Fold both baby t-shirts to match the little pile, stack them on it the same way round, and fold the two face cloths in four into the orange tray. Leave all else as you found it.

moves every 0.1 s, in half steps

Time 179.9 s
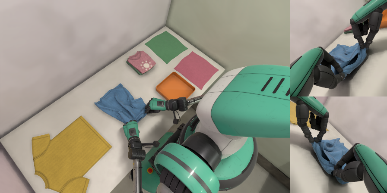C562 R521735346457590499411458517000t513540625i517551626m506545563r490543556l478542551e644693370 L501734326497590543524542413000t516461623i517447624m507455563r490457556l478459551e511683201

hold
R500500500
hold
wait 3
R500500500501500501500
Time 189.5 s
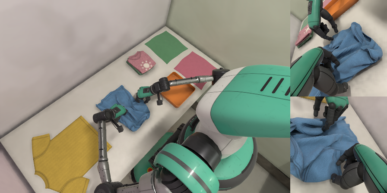C562 R514740366499600495400500508012t515528624i515566625m506543574r490540566l478539559e622689385 L482740340500600501437501423032t515485624i515421625m506456574r490460566l479461559e480686241

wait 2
Lt500497500i500503500
Lt500494500i500505500
hold
Lt500496500i500504500
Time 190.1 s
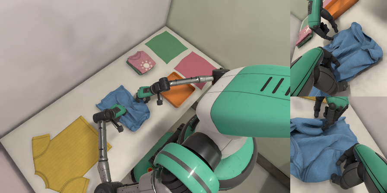C562 R514740365499600495400500508012t515528624i515566625m506543574r490540566l478539559e622689385 L482740340500600501437501423025t515481624i515425625m506456574r490460566l479461559e480686241

Lt500496500i500504500
Li500504500
Lt500496500i500504500
Lt500496500i500504500
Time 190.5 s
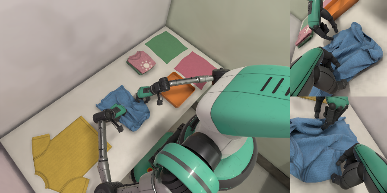C562 R514740365499600495400500508012t515528624i515566625m506543574r490540566l478539559e622689385 L482740340500600501437501423020t515477624i515429625m506456574r490460566l479461559e480686241

Lt500496500i500504500
Lt500496500i500504500
Lt500496500i500504500
Lt500496500i500504500
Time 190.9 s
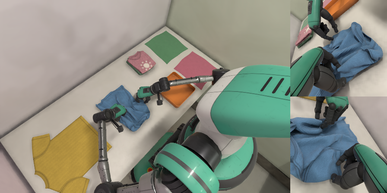C562 R514740366499600495400500508012t515528624i515566625m506543574r490540566l478539559e622689385 L482740340500600501437501423013t515473624i516433625m506456574r490460566l479461559e480686241

Lt500496500i500504500
Lt500496500i500505500
Lt500496500i500505500
Lt500496500i500505500
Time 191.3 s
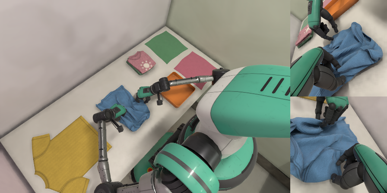C562 R514740366499600495400500508012t515528624i515566625m506543574r490540566l478539559e622689385 L482740340500600501437501423005t515468624i516438626m506456574r490460566l479461559e480686241

Lt499496500i500505500
Lt500496500i501505500
Lt500495500i501505500
Lt500495500i501505500
